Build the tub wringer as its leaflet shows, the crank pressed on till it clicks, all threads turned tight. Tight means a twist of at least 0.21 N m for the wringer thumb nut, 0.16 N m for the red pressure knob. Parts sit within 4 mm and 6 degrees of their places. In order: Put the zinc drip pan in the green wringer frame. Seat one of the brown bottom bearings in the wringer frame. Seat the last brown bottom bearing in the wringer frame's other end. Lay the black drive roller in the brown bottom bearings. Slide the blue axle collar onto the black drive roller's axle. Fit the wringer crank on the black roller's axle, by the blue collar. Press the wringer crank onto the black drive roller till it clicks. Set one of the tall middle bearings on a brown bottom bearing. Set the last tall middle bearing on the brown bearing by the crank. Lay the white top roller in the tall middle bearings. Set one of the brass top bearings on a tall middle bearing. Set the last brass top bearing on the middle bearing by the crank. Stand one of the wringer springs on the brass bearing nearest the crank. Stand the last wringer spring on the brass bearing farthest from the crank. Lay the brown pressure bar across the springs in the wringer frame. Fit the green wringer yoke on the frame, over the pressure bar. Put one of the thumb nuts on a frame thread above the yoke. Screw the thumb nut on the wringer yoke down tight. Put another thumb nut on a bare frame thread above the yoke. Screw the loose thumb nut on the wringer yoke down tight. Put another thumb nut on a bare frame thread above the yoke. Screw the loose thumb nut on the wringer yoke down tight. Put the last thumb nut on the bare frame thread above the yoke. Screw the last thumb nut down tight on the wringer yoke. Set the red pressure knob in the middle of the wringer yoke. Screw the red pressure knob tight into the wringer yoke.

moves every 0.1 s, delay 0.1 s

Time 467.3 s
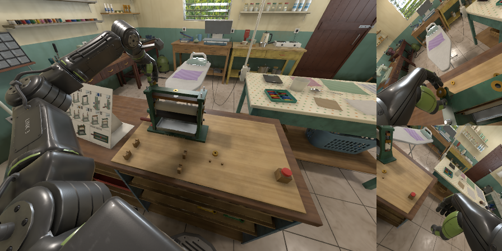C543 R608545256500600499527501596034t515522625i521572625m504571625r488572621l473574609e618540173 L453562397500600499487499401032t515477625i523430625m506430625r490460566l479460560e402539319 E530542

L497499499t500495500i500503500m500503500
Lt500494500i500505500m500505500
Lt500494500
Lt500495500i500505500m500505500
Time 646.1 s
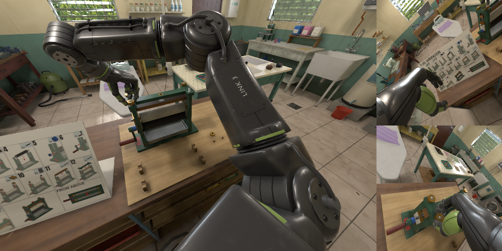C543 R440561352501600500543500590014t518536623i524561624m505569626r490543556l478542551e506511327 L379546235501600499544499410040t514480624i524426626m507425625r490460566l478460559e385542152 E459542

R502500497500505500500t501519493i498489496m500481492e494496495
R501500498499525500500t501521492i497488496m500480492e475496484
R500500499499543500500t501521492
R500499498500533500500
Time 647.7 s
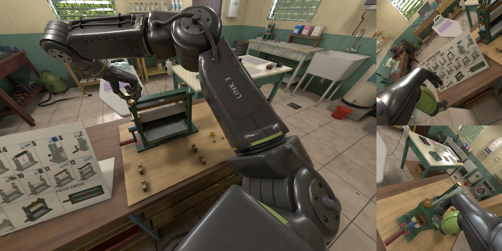C543 R441561354501600500554500584010t525543620i524568625m506569625r490541562l479539557e504509323 L380546235501600499544499410040t514480624i524426626m507425625r490460566l478460559e386542152 E459542

R503500490499443500500t484466505l500500501e550505519
R505500489500443500500t482462505r500500502e549513520
R506500495501444501500t486480501r500500502e547520520
R504499500500448501500t500510500i500494500m500494500r500499502e538523517
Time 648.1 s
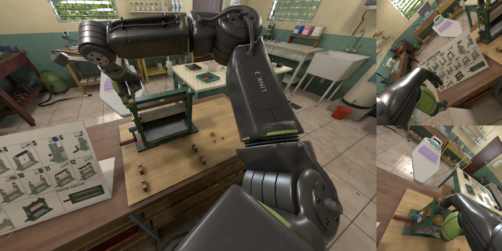C543 R441561352501600499475501597042t512513624i524570626m506571625r490541564l478539559e525510332 L380546235501600499544499410040t514480624i524426626m507425625r490460566l478460559e386542152 E459542

R501501503500467501500t505518500m500490500e522516510
R499500503500487501500t506517500i500494500m500495500
Rt504514500i499500500m500503500
Rt502508498i499494498m500496498r500500499
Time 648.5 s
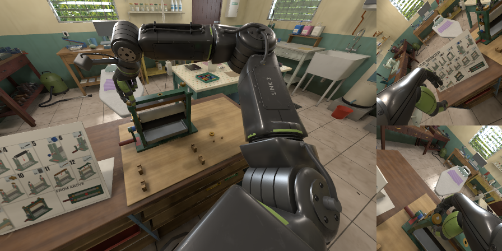C543 R441562352501600500432501573025t513524624i524564626m506564625r490540566l478539559e534516336 L379546235501600499544499410040t514480624i524426626m507425625r490460566l478460559e384542152 E459542

Rt503519494i498489497m500489496r500500497l501501498
Rt504530487i498482494m499482493
Rt505534485i497481493m499482492r500500497l501501497
R502499499t505535485i497481493m499482492r500500497
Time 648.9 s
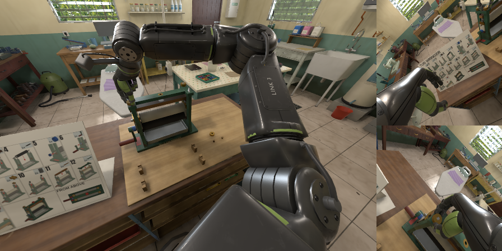C543 R441562352501600500431501573019t514528624i524561625m506563625r490540564l479539558e535516336 L379546235501600499544499410040t514480624i524426626m507425625r490460566l478460559e385542153 E459542

R504499497t505534486i496483494m500483493r500500497l500500498
R505499495500504500500t505531487i497484494m500484493r500500497l500500498
R503499495499520499500t504527489i496485494m500484493r500500497l500500498
R501500495499538499500t504522492i497486495m499485494l500501498
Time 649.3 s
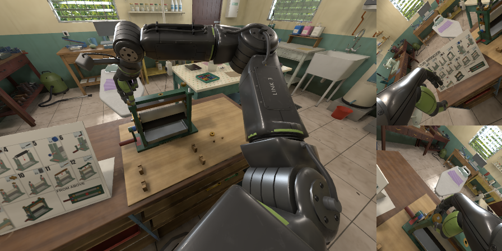C543 R442562351500600500433500574017t514530623i525562626m506564626r490540561l479540555e536516336 L379546235501600499544499410040t514480624i524426626m507425625r490460566l478460559e385542152 E459542

R500500496500548499500t505518494i497488495m499486494r500501497l500501498e459479484
R500500497500547499500t510516495i497489496m499486494l500501498e457483482
R501499497500530499500t514514497i497490497m499486495l500501498
R503499497500512499500t513513497i497492498r499501499
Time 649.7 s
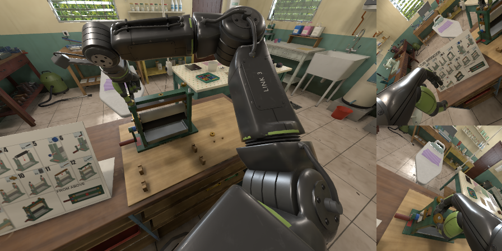C543 R441562351500600500487500599017t507531623i525560625m507567626r490541557l478541552e522509330 L379546235501600499544499410040t514480624i524426626m507425625r490460566l478460559e385542152 E459542

Rt507516495i498491497m499479492
Rt500513495i498490496m499479490r500502499
R505499496499503500500t496509497
R504500497499515500500t495508497i498492497m499482492
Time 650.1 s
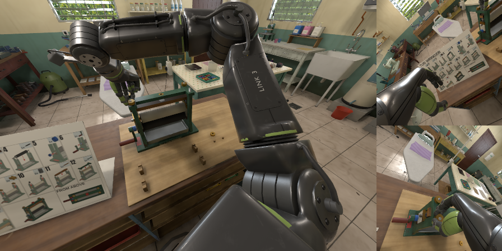C543 R441561351500600500497500600011t521536622i524558625m507566626r490542556l478542551e519508329 L380546235501600499544499410040t514480624i524426626m507425625r490460566l478460559e386542152 E459542

R503500497499526499500t495508497i498493497m499483493
R504500496500521499500t496509497i499495498
Rr499500500
Rt499510497
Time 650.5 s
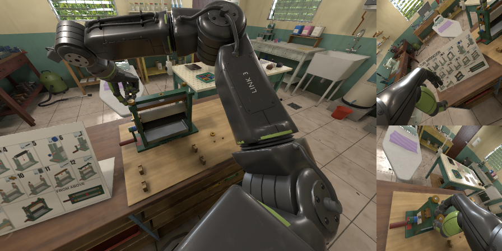C543 R440561351500600500522500598011t516535622i523555624m507567626r490543556l478542551e513508326 L380546235501600499544499410040t514480624i524426626m507425625r490460566l478460559e386542152 E459542

R506500496499501499500m498481492
Ri499497499
hold
R505500496499503499500m499481492
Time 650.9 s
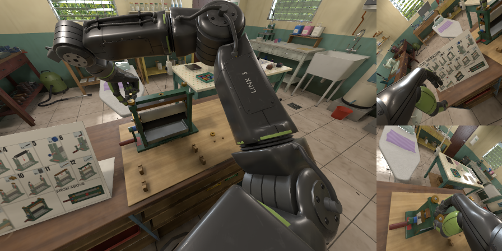C543 R440561351500600500523500597012t516535623i523555624m507567626r490543556l478542551e512508326 L380546235501600499544499410040t514480624i524426626m507425625r490460566l478460559e386542152 E459542

R505500496499515499500
R504500497499526499500
R504500496499521499500t499509497i500498499e478502491
Rt501509497i500499500
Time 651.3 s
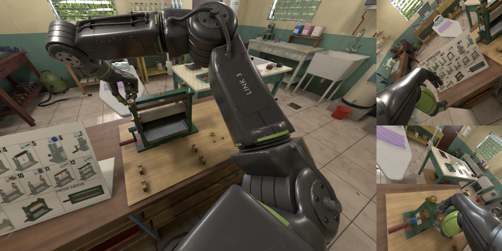C543 R440561352500600500541500591012t514534623i523554623m508568627r490543556l478542551e507508325 L380546235501600499544499410040t514480624i524426626m507425625r490460566l478460559e386542152 E459542

R506500495i500501500
hold
R506500495499502499500t502509497m497480491
R506500494499507499500
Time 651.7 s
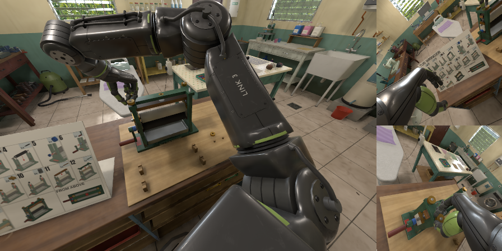C543 R440561352500600500547500588012t513534623i523554623m509568627r490543556l478542551e506508323 L380546235501600499544499410040t514480624i524426626m507425625r490460566l478460559e386542152 E459542

R507500494499510499500t503510497m497479491
R507500494499508499500t504515494i499495498m497482493
hold
hold
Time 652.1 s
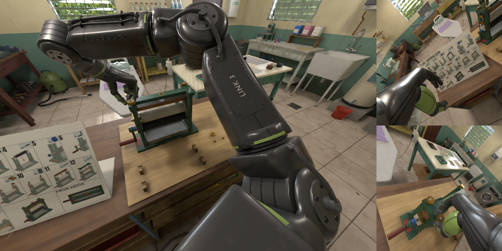C543 R440561351500600500554500584012t514534623i523554623m510569627r490543556l478542551e504508322 L380546235501600499544499410040t514480624i524426626m507425625r490460566l478460559e386542151 E459542

Rt503515494i499495498m496480493
Rt502512496i499496499m497484495
Rt500504499i499499500m500495499
Rt500499500i500501500m501501500
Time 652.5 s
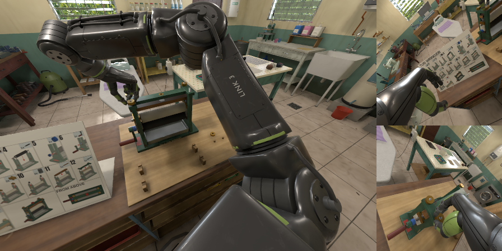C543 R440561351500600500555500584012t515535622i524555624m508570627r490543556l478542551e504508323 L380546235501600499544499410040t514480624i524426626m507425625r490460566l478460559e386542152 E459542

Rt500497500i500503499m501503499
Rt500495500i500504499m501504499
Rt500485502i500517501m499509498r500498504l500498504
Rt500486502i500522502m498507498r500499504l500499503
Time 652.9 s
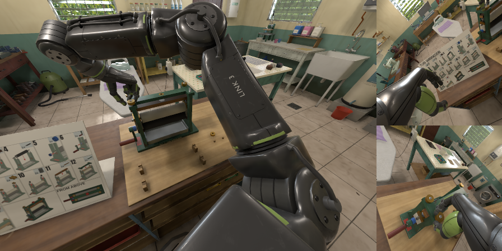C543 R440561351500600500555500584022t515531622i525559623m510576627r490543556l478542551e504508323 L380546235501600499544499410040t514480624i524426626m507425625r490460566l478460559e386542152 E459542

Rt500489501i499523501m497503498r500498507l501498506
Rt500495500i498511500m498498499
Rt500497500i499500500m499496500r500499505l500500503
Ri500495501r500500502l500500502
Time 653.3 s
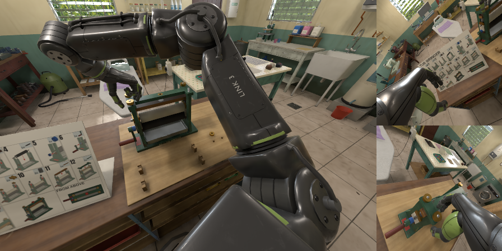C543 R440561351500600499556500583048t514518624i524583625m507580625r490540563l479539557e502509324 L379546235501600499544499410040t514480624i524426626m507425625r490460566l478460559e384542153 E459542

R500500500r500500502
Ri500497500
Rl501500501
hold
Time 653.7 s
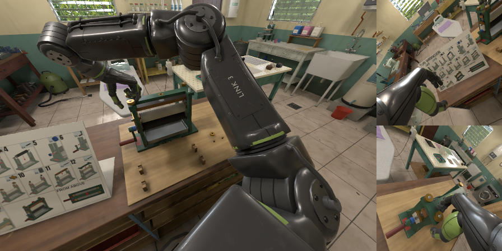C543 R440562351501600499556500583046t514516624i524577625m507577625r490540566l478539559e503509324 L379546235501600499544499410040t514480624i524426626m507425625r490460566l478460559e385542153 E459542

hold
hold
R503499503500478500500t501504500i500495500m499495500
R504499505500457500500e539495515
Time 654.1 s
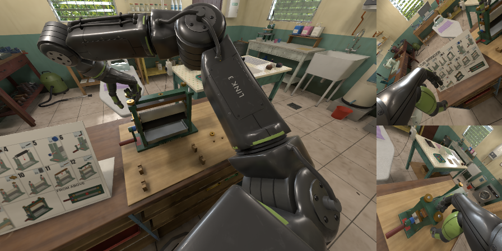C543 R440562351501600499553500585045t514516624i524577625m507577625r490540566l479539559e503509324 L379546235501600499544499410040t514480624i524426626m507425625r490460566l478460559e385542153 E459542

R505498504500449501500t500504500i500495500m500495500e548498518
R504498500500448501500t500502500i500499500m500499500e547506518
R503499499500448501500t501511498i499495499m500496499r500500498l500500499e545513518
R502499499500447501500t500503500i500498500m500498500r501500500l501500500
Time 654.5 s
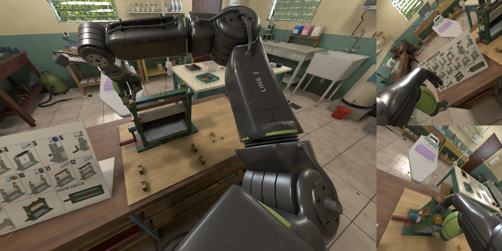C543 R441562352501600499480501598036t515521624i524572625m506572625r490540566l479539559e521509331 L379546235501600499544499410040t514480624i524426626m507425625r490460566l478460559e385542153 E459542

R502499500500447501500t501509498i500495499m500495499r500500498l500500498
R502499501500452501500t500501500i500501500m500499500r500500501l500500501
R502498501500470501500t501513497i499494499m500494498r500500498l500500499e516514506
R502498501500489501500t502525492i499489497m500489496r500500497l500500498
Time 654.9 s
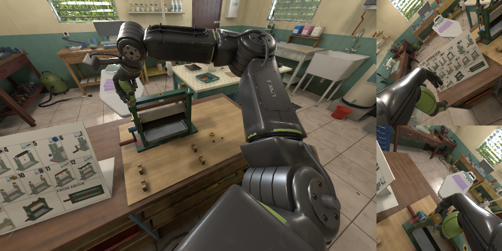C543 R441562352501600500420501560026t516527623i523568624m506568624r490540565l479539559e536519338 L379546235501600499544499410040t514480624i524426626m507425625r490460566l478460559e385542153 E459542

Rt503532487i498484495m499486494l501500497
Rr500500497
Rt502532486i498484495m499486495r500500497l501501498
Rl501501498
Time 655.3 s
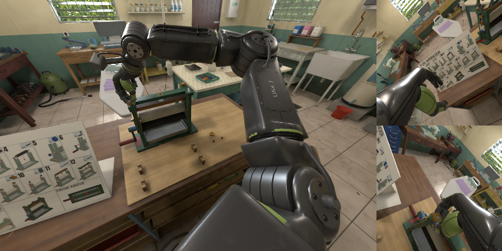C543 R442562352501600500417501556018t517531623i523565624m505564623r490540561l479539556e538519338 L379546235501600499544499410040t514480624i524426626m507425625r490460566l478460559e384542153 E459542

Ri498484495r500500497l500500498
R500499501l500500498
hold
R503500500499503500500r500501498l500501498
R506500499499505500500
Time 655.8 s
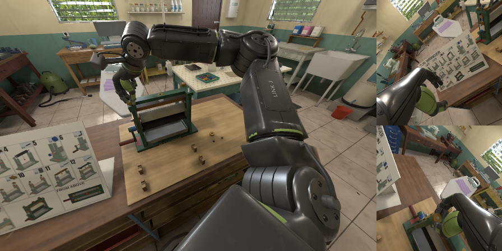C543 R441562352501600500417501556018t516530623i523564624m505563623r490540558l479540553e538519338 L379546235501600499544499410040t514480624i524426626m507425625r490460566l478460559e384542153 E459542

R507500500499509500500
R508500502500512499500r499502499l500501499
R507500502500509499500
Rt504529487i497481494
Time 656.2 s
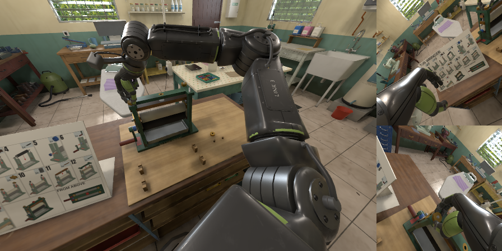C543 R443562352500600500424501565017t515533623i524566625m505564624r490541557l478541551e539518337 L379546235501600499544499410040t514480624i524426626m507425625r490460566l478460559e385542153 E459542

hold
hold
R506500501499515499500t504526488r500501500
R506500500499527499500
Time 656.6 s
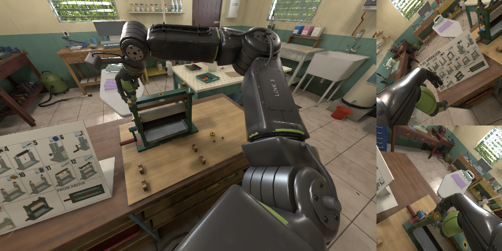C543 R443562352500600500426501567016t516534623i526567625m505564624r490542556l478542551e539518337 L380546235501600499544499410040t514480624i524426626m507425625r490460566l478460559e385542153 E459542

R506500501500521499500t504524490i495480493m501486494
R507500501t506523490m501486494
Ri495481493
Rt506522491m500488495
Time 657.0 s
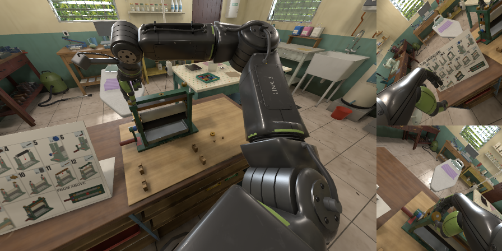C543 R444562352500600499444501583016t514534623i526567625m506564624r490543556l478542551e536515336 L380546235501600499544499410040t514480624i524426626m507425625r490460566l478460559e386542153 E459542

R505500499500504499500
R504500496500517499500e486489494
R504500493499528499500t504523490i495479492e477484490
R503499494500522500500t504525490i495473491m499489496
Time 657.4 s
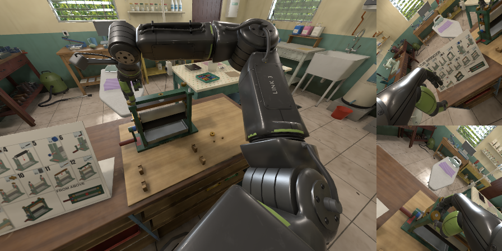C543 R444562351500600500453501588015t516535622i526569626m506561623r490543556l478542551e533513334 L380546235501600499544499410040t514480624i524426626m507425625r490460566l478460559e385542152 E459542

R503499495
Rt508523490i495472490m499488495
Rt508521491i493476492
Rt506514495i495482495m500493497
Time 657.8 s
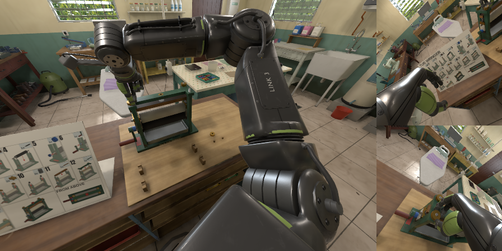C543 R444562351500600500470500595012t514538622i528569626m505560624r490543556l478542551e530510332 L379546235501600499544499410040t514480624i524426626m507425625r490460566l478460559e385542152 E459542

Rt502505499i498493499m501498500
R502499497499501499500t499499500i501500500m501502500
R502500497t499497500i500502500m500504500
Rt499495500i500503499m500505499
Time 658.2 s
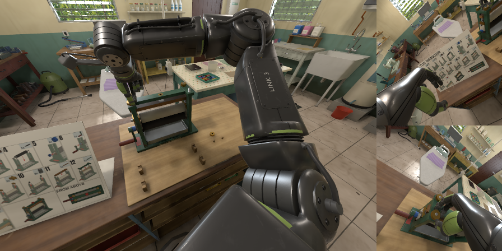C543 R444562350501600500470500595015t514537622i528573627m506562624r490543556l478542551e529510332 L379546235501600499544499410040t514480624i524426626m507425625r490460566l478460559e385542152 E459542

Rt500480501i498512498m500517500r500498503l500499504
Rt501478502i498514498m501523500r500497504l500499503
Ri495511499m501519501r500498507l501498506
Rt501491501i497500500m500506501l500500503
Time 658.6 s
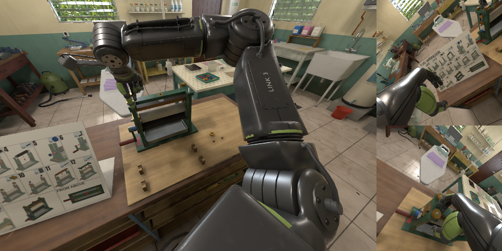C543 R444562350501600500470501596051t514517624i527586625m506582624r490541560l478540554e528510333 L379546235501600499544499410040t514480624i524426626m507425625r490460566l478460559e385542153 E459542

Ri498495501m500498501r500500504l500500503
Rt501498500r500500502l500500502
Rm500498500r500500502
Ri500499500
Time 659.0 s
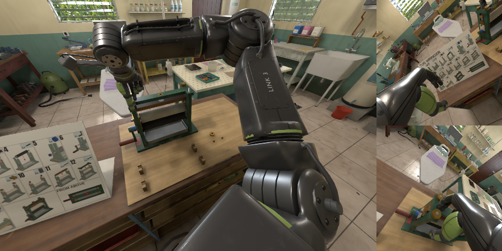C543 R444562350501600500471501596056t515512624i524583626m506583625r490540565l478540558e528510333 L379546235501600499544499410040t514480624i524426626m507425625r490460566l478460559e385542153 E459542

Rr500500501l501500501
hold
R502497500t500505500i500495500m500495500l501499501
R501490500500499500500
R500483502500497500500i500495500m500495500
R497485509500489500500t500504500i500494500m500495500
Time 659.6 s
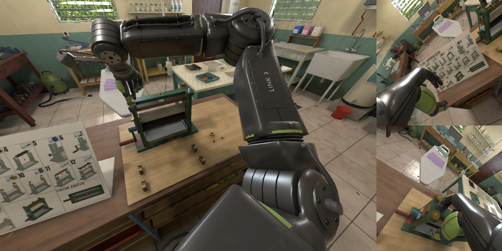C543 R444559351501600500469501595048t515515624i524578626m506578625r490540566l479539560e528510332 L379546235501600499544499410040t514480624i524426626m507425625r490460566l478460559e385542153 E459542

R493492516500481501500t500504500m500495500
R491497520499477501500t500504500m500496500
R490498521500477500500t500501500i500498500m500499500
R490499520500476501500t500508499i499495499m500496499r500500499l500501499e500512507
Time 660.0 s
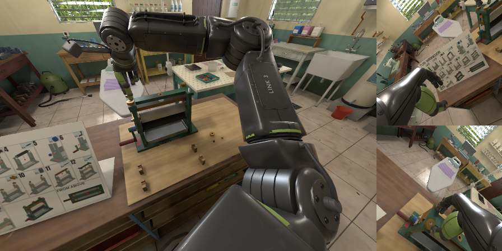C543 R440556357501600499444502583038t515520624i524573626m506573625r490540566l479539560e530513335 L379546235501600499544499410040t514480624i524426626m507425625r490460566l478460559e385542153 E459542

R491500519500477501500t500502500i500498500m500498500r501500500l500501500
R493502516501480501500i500501500m501500500r500500501
R494506512501484501500m500502500r500500501l500500501
R497511507500491501500m500501500
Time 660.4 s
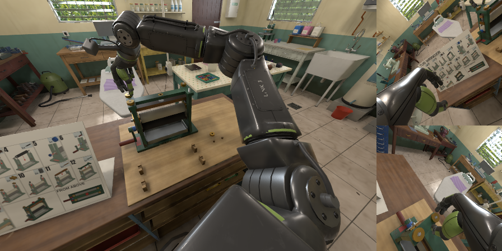C543 R436558365501600499421501561034t515522624i524571625m506572625r490540566l479540560e530519338 L379546235501600499544499410040t514480624i524426626m507425625r490460566l478460559e385542153 E459542

R500513503500497500500t500499500
R502509500
hold
hold
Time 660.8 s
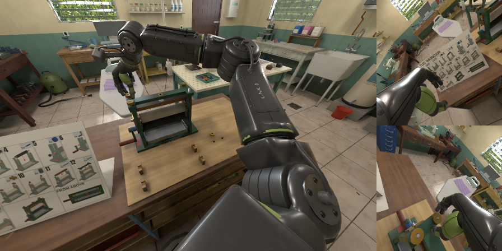C543 R435562366501600499418501557036t515521624i524572625m506572625r490540566l479539560e529523339 L379546235501600499544499410040t514480624i524426626m507425625r490460566l478460559e385542152 E459542

hold
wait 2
Rt500512500i500488500m500489500
hold
Rt500504499i500498499m500498499
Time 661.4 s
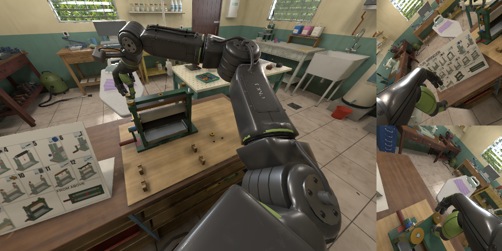C543 R435562366501600499418501557031t515523625i524570626m506570625r490540566l479539560e530523339 L379546235501600499544499410040t514480624i524426626m507425625r490460566l478460559e385542152 E459542

Rt502515495i499495497m500496497r500500498l500500498
R501499500t503528489i498488495m499490495r500500497
Rt504535485i498484494m499486494l501500497
Ri498484494r500500497
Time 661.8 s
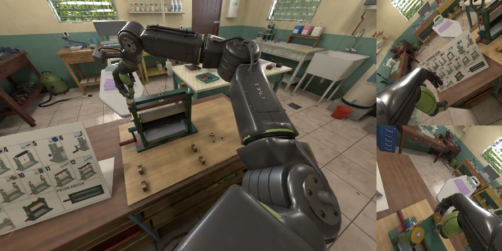C543 R435562366501600499418501557019t515530624i524564624m506563624r490540565l479539558e529523339 L379546235501600499544499410040t514480624i524426626m507425625r490460566l478460559e385542153 E459542

Rt505535484i497482494m500486494r500500497l501501498
Rr500500497l500500498
Rr500500497l500500498
Rt506533485i497483494m499487495r500500497l500500498
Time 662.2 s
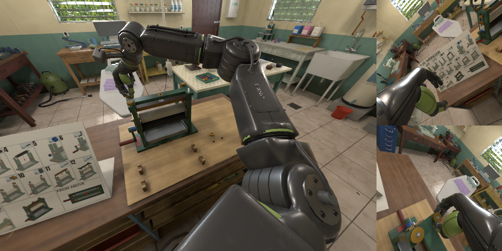C543 R435562366501600499418501557017t514530624i524564625m506562623r490540561l479540555e529523339 L379546235501600499544499410040t514480624i524426626m507425625r490460566l478460559e385542153 E459542

R502498499t505531487i498485495m499489496l500501498
R505498497500502500500t505530488r500501497l500501498
R507499497500507500500t505528489i498485495m500489495l500501498
R507499499500511500500t505525490i497485495m500489495l500501498
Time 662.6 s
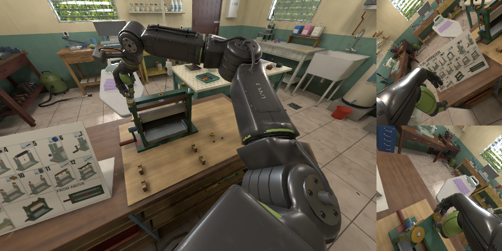C543 R436562366501600499419501559017t514532623i525565625m506564625r490541558l479541553e530523339 L379546235501600499544499410040t514480624i524426626m507425625r490460566l478460559e385542152 E459542

R508499499500517500500t505523491r499501499e497490495
R508499497499526499500t505522492i497485495e491485492
R508499497499525499500r499502499
R507499498500513499500t507520492i496482494m499484493
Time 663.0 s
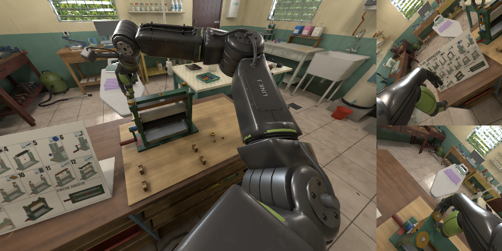C543 R437562365501600499439501580017t512534623i526567626m506566625r490542556l478542551e530518337 L380546235501600499544499410040t514480624i524426626m507425625r490460566l478460559e386542152 E459542

hold
hold
Rt508519493i495480493m501488495
R503498500
R499498501
